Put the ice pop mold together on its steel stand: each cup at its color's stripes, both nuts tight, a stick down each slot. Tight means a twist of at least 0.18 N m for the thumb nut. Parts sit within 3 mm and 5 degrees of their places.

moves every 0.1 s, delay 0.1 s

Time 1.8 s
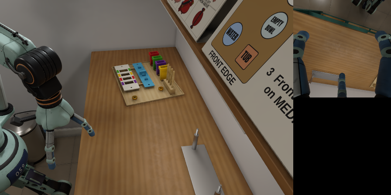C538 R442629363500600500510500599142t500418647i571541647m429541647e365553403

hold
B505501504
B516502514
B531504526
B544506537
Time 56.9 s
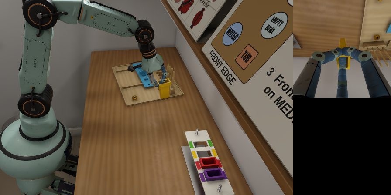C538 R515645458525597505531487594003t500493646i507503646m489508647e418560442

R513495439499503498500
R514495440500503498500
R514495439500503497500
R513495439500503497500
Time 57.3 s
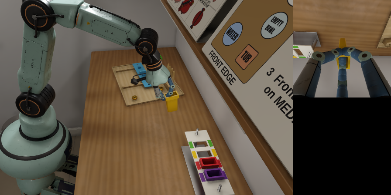C538 R522642428529596505535485593003t500493646i507503646m489508647e421561437

R513495440500503498500
R513495439500503498500
R513496439500503498500
R514496440500502498500
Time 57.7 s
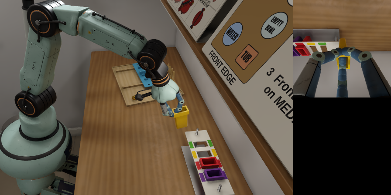C538 R527640401532595505538483591003t500493646i507503646m489508647e430565429

R517498448500502498500t499507497
R522501459
R524504473499501499500
R522506488499501499500
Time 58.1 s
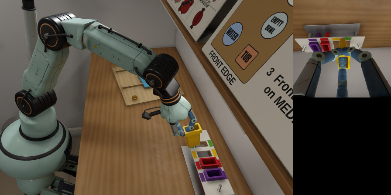C538 R535640380533594505540482590003t500493647i507503646m489508647e440573419

R516505497
hold
hold
R500500501500500499500t499507497
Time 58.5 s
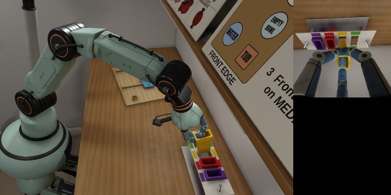C538 R541641378534594504540482590003t500493647i507503646m489508647e444576418

Rt499507496m515491491
R500500500
R500502500500502500500
R502506500500504500500
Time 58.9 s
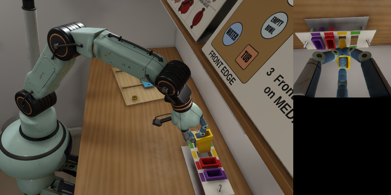C538 R541641378534594504540482590003t500493646i507502646m489508647e443576418

R503510501
R503512501500501500500
R503514500500501501500
R504516500
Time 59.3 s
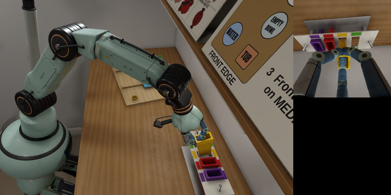C538 R542645379534594503543482588003t500493646i507502646m489508647e444576418

R505516500500500502500
R505516501500500503500t499506497
R506516501499500505500
R506514501499500507500
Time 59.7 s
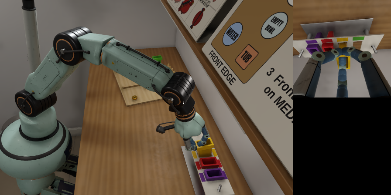C538 R544652379531595503544483588003t500492646i507502646m489508647e448580417

R505512501499500507500
R504510501499500507500
R503509501499500507500
R502508500499500505500
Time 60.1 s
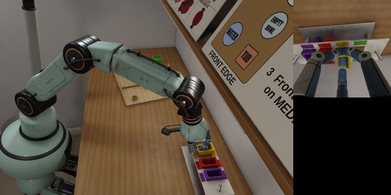C538 R546658379520598501546490588003t500492646i507502646m489508647e456588415

R501506500500500503500
R500504500
R500503500
hold
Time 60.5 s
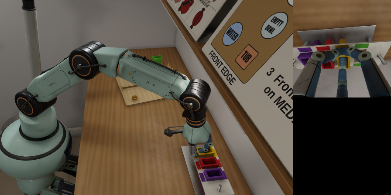C538 R546661379516599501546492588003t500492646i507502646m489508647e458590414

hold
hold
Rt499506497i489497494m513491492
Rt500503499i495499498m506496497
Rt500499500i501500500m499500500
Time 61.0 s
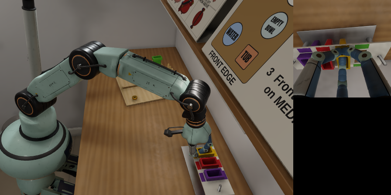C538 R546661379516599501546492588003t500492647i507502646m489507647e458590414

Rt500497500i502501500m498501500
Rt500495500i504502500m497502500
Rt500487500i510506500m491505499
Ri509507500
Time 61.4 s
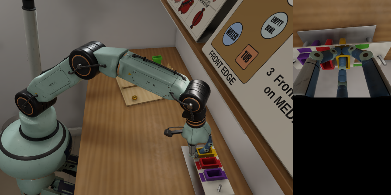C538 R546661379516599501546492588010t500488647i510504646m486509647e458590414

Rt500493500m495502500
Rm499500500
Rm501499500
hold
hold
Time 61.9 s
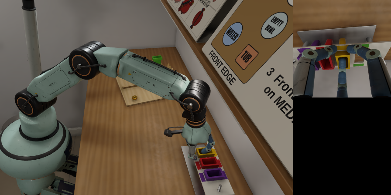C538 R546661379516599501546492588027t500479647i518510646m480512647e458590414

R500499500
R496492499500500497500m500499500
R491482499501500494500m501499500
R482480503501499495500
R475486509500499499500
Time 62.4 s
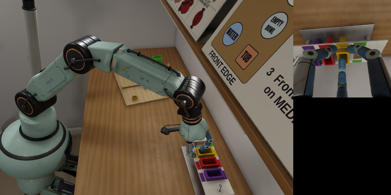C538 R542655379522598502545488588026t500479647i518510646m481511647e451583416

R476490525500499501500
R482491543500498501500
R487490555
R490490561500498501500
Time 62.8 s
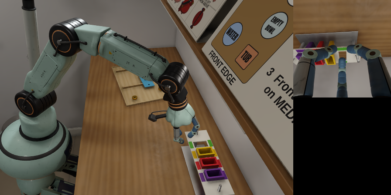C538 R534651396522598502544489589026t500479647i518510646m481511647e441572426

R491491563500497502500
R491492563500497502500
R491493563500497502500
R491494564500497502500
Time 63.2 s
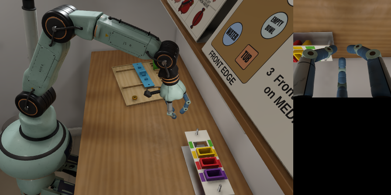C538 R530647424519598502540491591026t500479647i518510646m481511647e434567436

R491496564500497503500
R491497564500497503500
R491497563501497502500
R491496564501496501500
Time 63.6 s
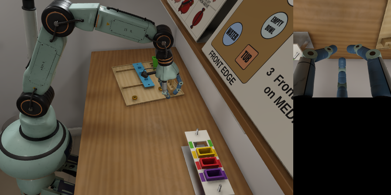C538 R526646452516599502536493593026t500479647i518510646m481511647e431566443

R491496563501496499500
R490497564501497498500
R490497564501497497500
R491497563501497496500
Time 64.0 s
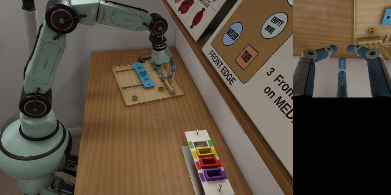C538 R522644481519598502531492595026t500479647i518510646m481511647e430566450

R491497563501497497500
R490497564501496497500
R491499563501496497500
R491502563501497498500
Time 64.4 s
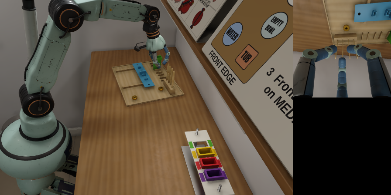C538 R518643509524597504526490596026t500479647i518510646m481511647e432569459

R491507563501497499500
R491512562501497499500
R491516561501498501500
R491519560500498503500
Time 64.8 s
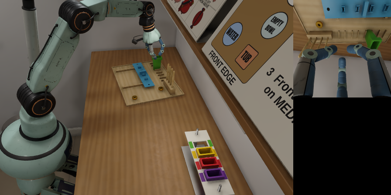C538 R514647536524597505523490597026t500479647i518510646m481511647e438577474

R493521555500498504500
R494521547500498506500
R495520533
R498519518
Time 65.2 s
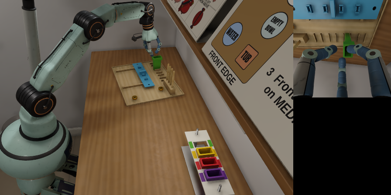C538 R512657557517599504521492597026t500479647i518510646m481511647e443593489

R499513508
hold
hold
R500500499500500501500
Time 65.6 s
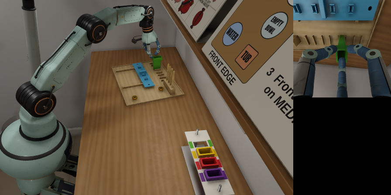C538 R511660559517598505521492597026t500479647i518510646m481511647e444594491

hold
R500500500500500500500
R500500500
R501504500
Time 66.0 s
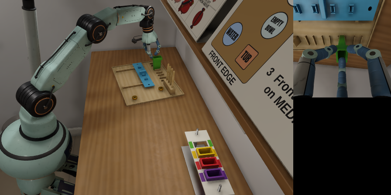C538 R511660559516599505521492597026t500479647i518510646m481511647e444595491

R502511499
R501514499
R500512500
R500507500
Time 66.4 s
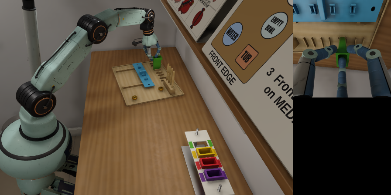C538 R512665559516599505521492597026t500479647i518510646m481511647e444595491

R500503500
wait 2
Rt500505500i496498501m505497500
hold
Rt500506500i496498500m505497500
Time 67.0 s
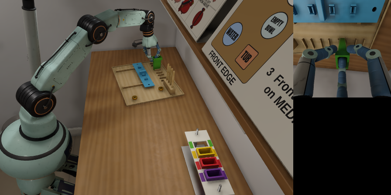C538 R512666559516599505521492597022t500481647i517509647m483510647e444595491

Rt500506500i495497500m505497500
Rt500505500i495497500m505497500
Rt500506500i495498500m505497500
Ri494497499m501499499
